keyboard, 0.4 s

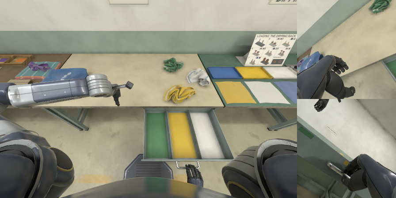R 250 772 10, 1 53 85, -2 -85 53, 2, tips 15 38 124, 21 55 125, 4 55 125, -13 57 122, -28 53 109. L -174 467 330, 1 100 -9, 18 -9 -98, 52, tips 15 -13 125, 21 -81 125, 4 -80 125, -13 -81 122, -28 -82 109. Base. Head 0 54. Camera 1489, 0 81 58, 100 0 0

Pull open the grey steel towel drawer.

R> s10 l1 x2 L> x1
